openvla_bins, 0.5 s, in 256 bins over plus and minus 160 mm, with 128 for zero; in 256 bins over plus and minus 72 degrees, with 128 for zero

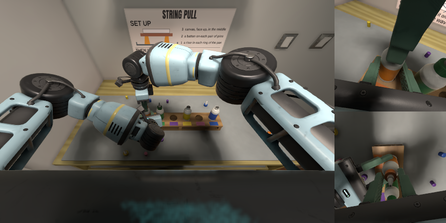R -106 -25 536, -1 65 76, -20 -75 64, 31. L -105 13 579, -25 -37 89, 96 -20 18, 37. Base. Head 0 50. Camera 1407, 0 -64 -77

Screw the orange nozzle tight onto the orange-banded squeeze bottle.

128 128 128 129 89 82 54 128 128 128 128 128 128 75 128 128 128 128 128
